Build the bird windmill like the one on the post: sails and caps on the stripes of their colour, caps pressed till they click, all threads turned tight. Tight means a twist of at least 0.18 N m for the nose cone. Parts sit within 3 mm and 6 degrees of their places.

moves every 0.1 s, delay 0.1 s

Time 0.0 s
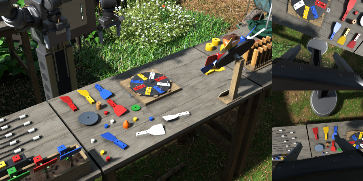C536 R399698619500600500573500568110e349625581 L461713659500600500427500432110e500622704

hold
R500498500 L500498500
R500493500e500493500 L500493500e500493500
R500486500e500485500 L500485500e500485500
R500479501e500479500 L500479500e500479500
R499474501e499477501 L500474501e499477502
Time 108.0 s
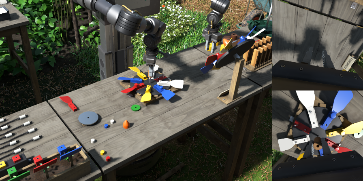C536 R517756636500600500481500402025e488658592 L606745682500600500560500420032e637646725

R499501500
hold
R499501499
R500501498
hold
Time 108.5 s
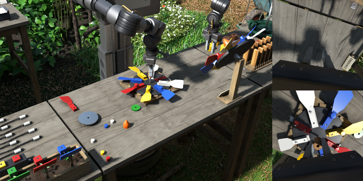C536 R517756636500600500481500402025e487658592 L606745682500600500560500420032e637646725

R500502499
R500502500
hold
R500503500
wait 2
R500501500
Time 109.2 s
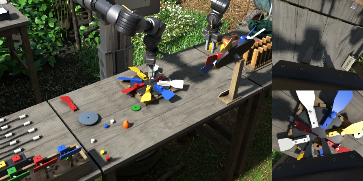C536 R517756636500600500481500402025e487658592 L606745682500600500560500420032e637646725

hold
R501501500
hold
hold
R500501501
hold
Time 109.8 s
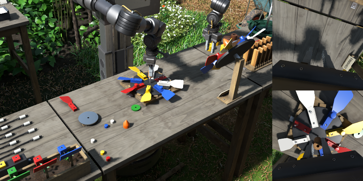C536 R517756636500600500481500402025e487658592 L606745682500600500560500420032e637646725

hold
R499501500
hold
R500501499
hold
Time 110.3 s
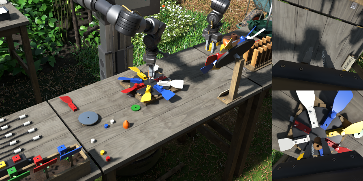C536 R517756636501600500481500402025e487658592 L606745682500600500560500420032e637646725

hold
R501501499
R500502499
R500502500
hold
R500503500
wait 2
R500501500
hold
R501501500
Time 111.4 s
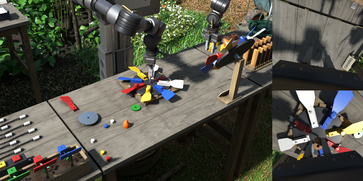C536 R517756636500600500481500402025e487658592 L606745682500600500560500420032e637646725

R501501501
hold
R500501501
R499501501
R498501500
R498501499
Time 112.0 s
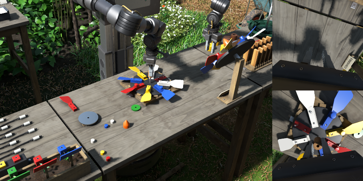C536 R517756637500600500481500402025e487658592 L606745682500600500560500420032e637646725

R499501498
R500501498
R501501498
R502501499
hold
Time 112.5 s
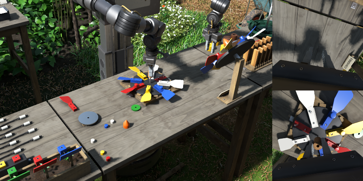C536 R517756636500600501481501402025e487658592 L606745682500600500560500420032e637646725

R502502500
R501502500
hold
hold
R501503500
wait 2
R501500500
R501498500
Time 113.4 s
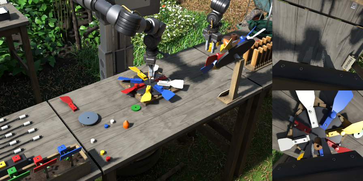C536 R517756636500600500481500402025e487658592 L606745682500600500560500420032e637646725

R500497500
hold
hold
hold
hold
R499502500
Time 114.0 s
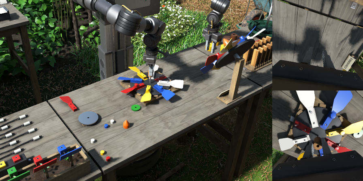C536 R517755636500600500481500402025e487657592 L606745682500600500560500420032e637646725

hold
R500502501
R500502501
hold
R499501500
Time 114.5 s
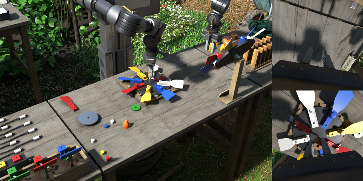C536 R517756637500600500481500402025e487658592 L606745682500600500560500420032e637646725

R500502499
hold
hold
hold
R500503500
R500508500
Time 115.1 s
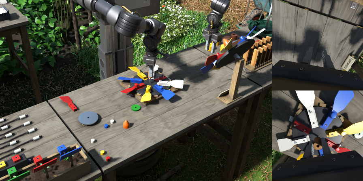C536 R517757636500600500481500402025e487659592 L606745682500600500560500420032e637646725

R500514500
R499518500
R499519500
R500516500
R500511500
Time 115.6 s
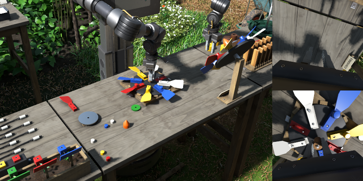C536 R517764636500600500481500402025e487665593 L606745682500600500560500420032e637646725

R500505500
R500502500
hold
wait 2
R500500500500500500519
hold
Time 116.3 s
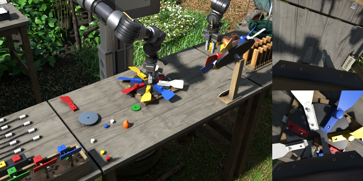C536 R517767636500600500481500402025e487667593 L606745682500600500560500420032e637646725

hold
hold
hold
hold
R499498500e503495501
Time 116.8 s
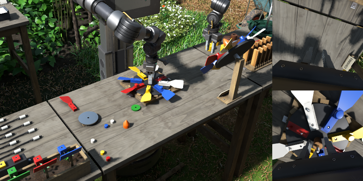C536 R517767636500600500481500402044e487667593 L606745682500600500560500420032e637646725

R499494500e503492500
R500488500
R500482500
R495477498
R488475495500502500500
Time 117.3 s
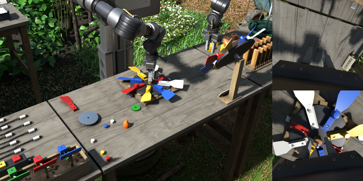C536 R517761636500600500481500402044e487663593 L606745682500600500560500420032e637647725

R479477491500504500500
R469483486500506501500
R459489481500509501500
R451496477500511500500
R445501475500511500500
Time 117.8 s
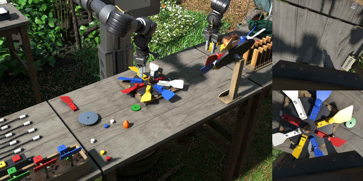C536 R502752630500600500471500404044e477655585 L606745682500600500560500420032e637647725

R442504474500511500500e443501475
R443506474500512500500e438502478
R444507474500512500500e432505483
R443508474500511501500e426506487
R442508474500511501500e422503493
